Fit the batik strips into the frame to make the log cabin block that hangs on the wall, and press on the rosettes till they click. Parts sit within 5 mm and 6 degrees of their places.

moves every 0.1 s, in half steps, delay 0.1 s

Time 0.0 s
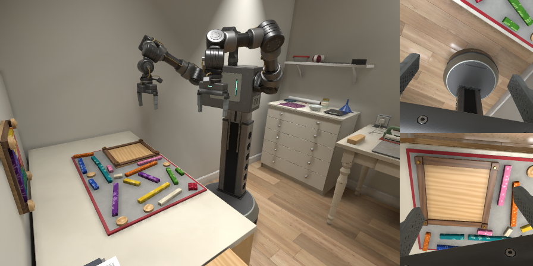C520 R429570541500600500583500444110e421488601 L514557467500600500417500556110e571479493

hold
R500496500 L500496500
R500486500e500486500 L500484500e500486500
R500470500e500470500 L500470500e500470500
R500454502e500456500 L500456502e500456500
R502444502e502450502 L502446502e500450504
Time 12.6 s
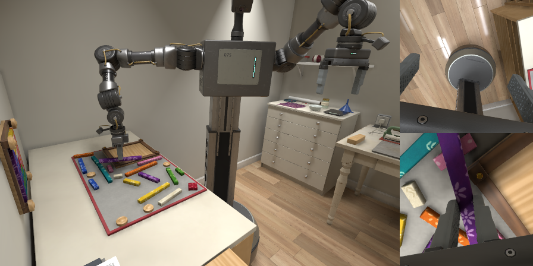C520 R405621485500600500476500597018e388506526 L608524417500600500401500488110e634447475

R488510553500444500500
R495506524500470500500
R500500504
hold
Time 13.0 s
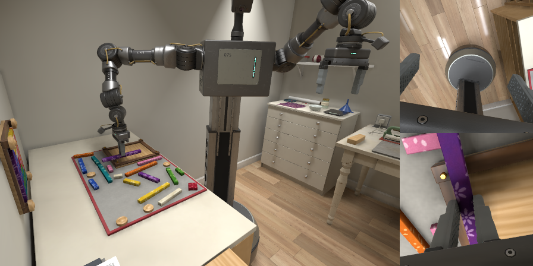C520 R402623499500600500438500579018e387503533 L608524417500600500401500488110e634447475

hold
R527502523
R554504543498498502500e500492498
R564506551e500490490
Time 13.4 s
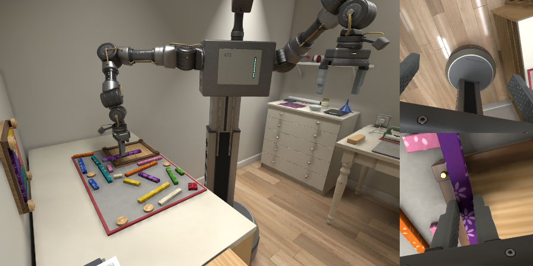C520 R403623500500600500438500579018e387503534 L608524417500600500401500488110e634447475

R558506543498500502500e499494480
R541510530498500502500e499502478
R527512521498500502500e499506478
R512518509496500504500e501512476
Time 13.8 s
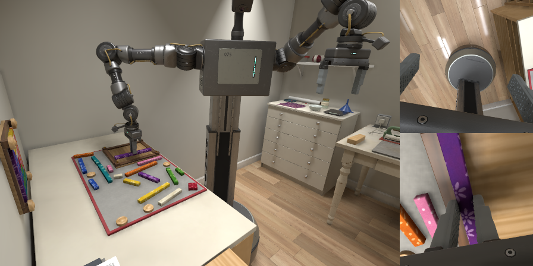C520 R415625510498600499438500578018e387502531 L608524417500600500401500488110e634446475

R506518504496500504500e501512478
R504512500496500504500e499510482
R506506500
R506510500504500494500
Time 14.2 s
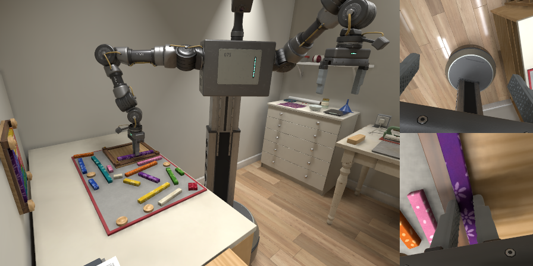C520 R416628511495600496438500578018e387504526 L608524417500600500401500488110e634446475

R502514498508500490500
R500512498508500492500
hold
hold
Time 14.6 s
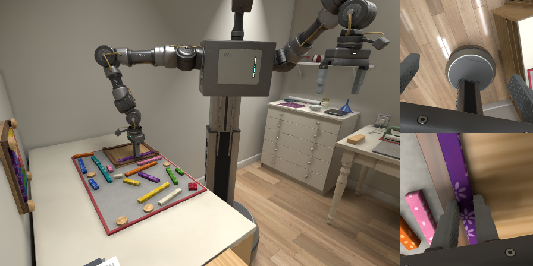C520 R417630511500600500438500578018e388505524 L608524417500600500401500488110e634447475

hold
R500500500500500500511
hold
hold
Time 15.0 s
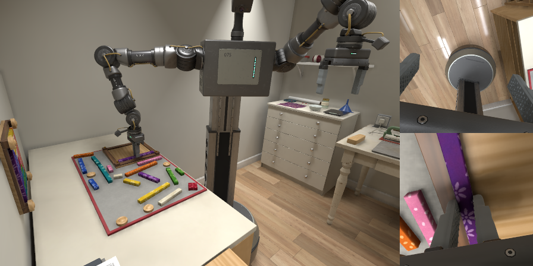C520 R417630511500600500438500578018e388506524 L608524417500600500401500488110e634447475

hold
R500494500
R496472496500506500500
R491450488500514500500
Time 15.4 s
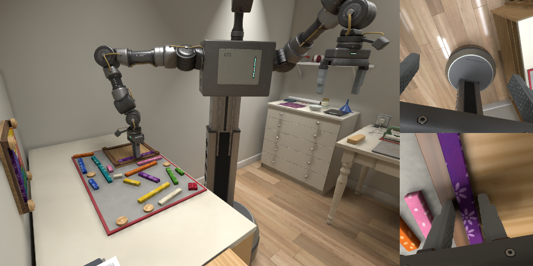C520 R417630510500600500438500578029e388505524 L608524417500600500401500488110e634447475

R483450471500534500500
R474466453500550500500
R465484442500560500500
R461496438500562500500
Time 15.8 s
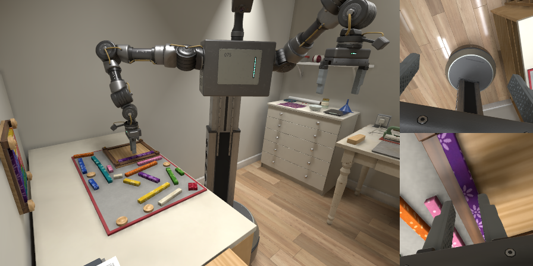C520 R414622505500600500455500589029e387500530 L608524417500600500401500488110e634447475

R461500436500564500500
R463500438500562500500
R463500440500562500500
R465500440500562500500
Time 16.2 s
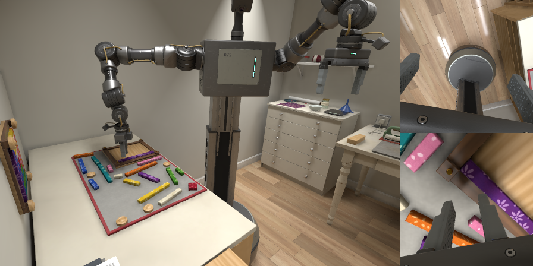C520 R406621492500600500497500600029e387502526 L608524417500600500401500488110e634447475

R463500438500562500500
R463500438500564502500
R461502440500564502500
R463504440500562500500
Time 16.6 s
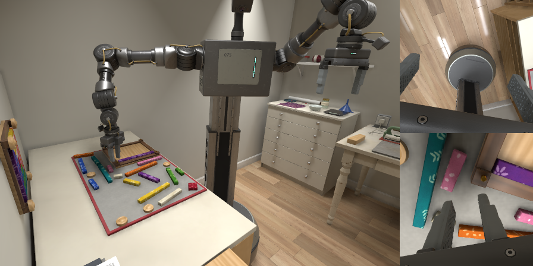C520 R400621482501600500534499594029e388505520 L608524417500600500401500488110e634446475

R467508447500562500500
R474510457500558500500
R485508475500538502500
hold
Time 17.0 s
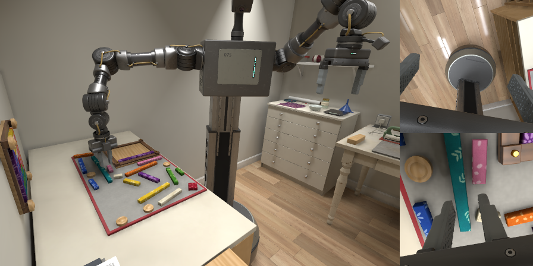C520 R393623469501600501574499567029e390509513 L608524417500600500401500488110e634446475

hold
R500498502498500500500
hold
hold
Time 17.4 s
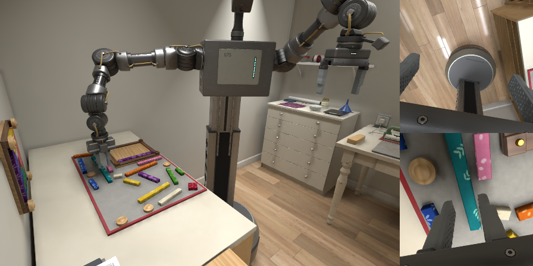C520 R392623468500600500578500562029e390510512 L608524417500600500401500488110e634447475

hold
R502528500
R502554500
R502556500
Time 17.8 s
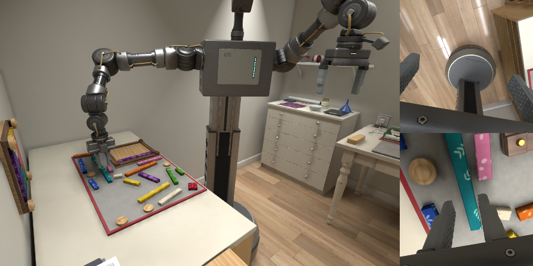C520 R392625468500600500578500562029e390510511 L608524417500600500401500488110e634446475

R500538500
R500518500
hold
hold
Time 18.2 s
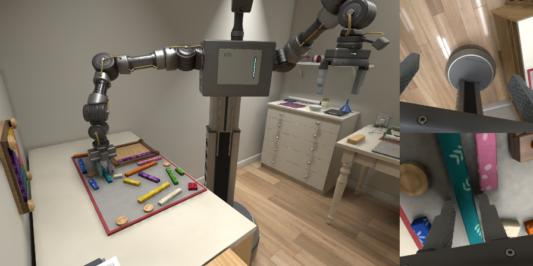C520 R392633468500600500578500562029e392515507 L608524417500600500401500488110e634447475

hold
hold
R500500500500500500470
hold
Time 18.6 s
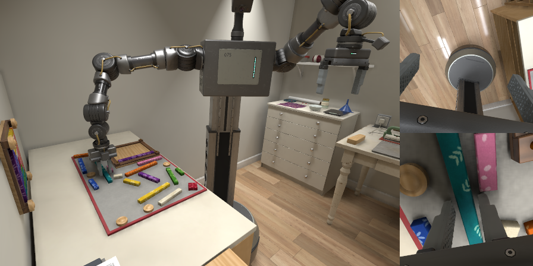C520 R392633468500600500578500562029e392515507 L608524417500600500401500488110e634447475

hold
hold
hold
hold
hold
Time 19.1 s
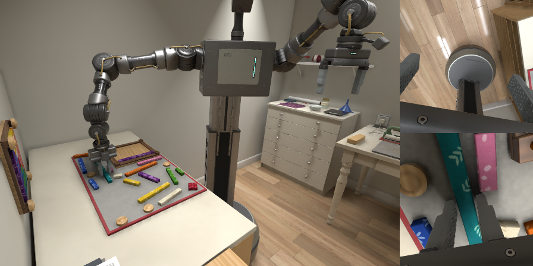C520 R392633468500600500578500562019e392515507 L608524417500600500401500488110e634447475

hold
R502480502
R504444508
R513430529
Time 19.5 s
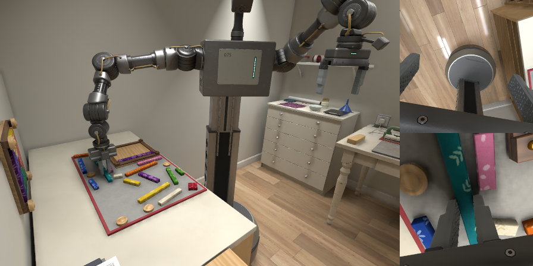C520 R392631468500600500578500562018e391514508 L608524417500600500401500488110e634447475

R531444561
R544470586
R549488598e491472563 Le500500500
R551498600
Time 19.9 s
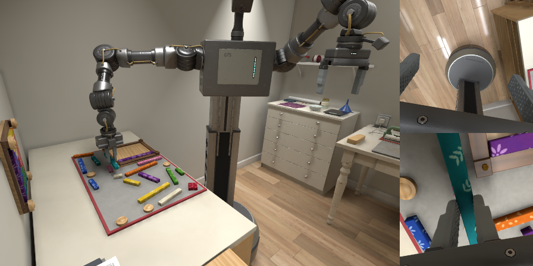C520 R398621481500600500578500562018e388506519 L608524417500600500401500488110e634447475

R551500600
R551500604
R551500602
R553500602
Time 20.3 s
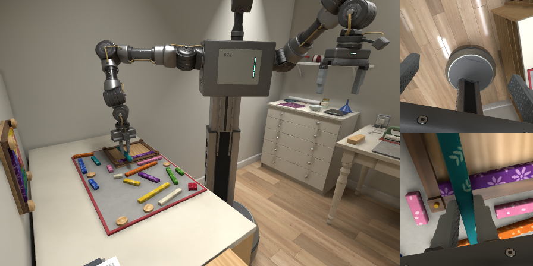C520 R406621499500600500578500562018e387501530 L608524417500600500401500488110e634447475

R551498600e502482534
R549500600e501484524
R551504602e500490498
R547508596e498502468
